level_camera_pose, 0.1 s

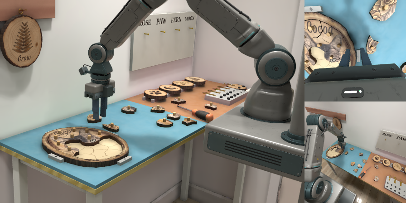R -158 480 1326, 0 100 0, 54 0 84, 28. Base. Camera 1331, 2 30 95, 100 -6 0
R461620581500600500554500584028 B500500500

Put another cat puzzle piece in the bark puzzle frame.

R466620595500600500562500578028
